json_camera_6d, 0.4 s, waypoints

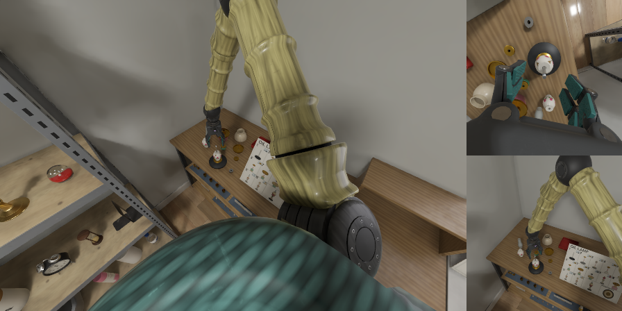R -108 -81 960, 0 64 77, -99 12 -11, 74. Base. Head -39 50. Camera 877, 0 -65 -76
{"arm": {"position": [-0.108, -0.081, 0.960], "rotation": [0.159, 0.756, -0.634, -0.987, 0.119, -0.106], "gripper": 0.074}, "base": [0.000, 0.000, 0.000], "head": [-0.673, 0.868]}

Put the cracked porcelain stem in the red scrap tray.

{"arm": {"position": [-0.109, -0.012, 1.043], "rotation": [0.160, 0.756, -0.635, -0.987, 0.120, -0.106], "gripper": 0.074}, "base": [0.000, 0.000, 0.000], "head": [-0.672, 0.867]}
